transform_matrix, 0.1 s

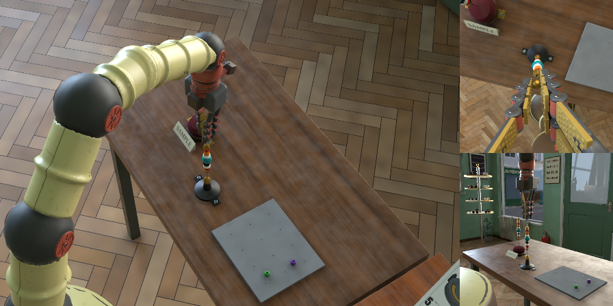R 642 60 268, 0 1 -100, -8 -100 -1, 11. Camera -192 -575 1602, 49 33 -81, 58 -82 2
matrix: 0.997 -0.081 -0.005 0.642 -0.081 -0.997 0.009 0.060 -0.005 -0.009 -1.000 0.268; gripper: 0.011

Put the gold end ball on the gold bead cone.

matrix: 0.997 -0.081 -0.005 0.642 -0.081 -0.997 0.009 0.060 -0.005 -0.008 -1.000 0.256; gripper: 0.000
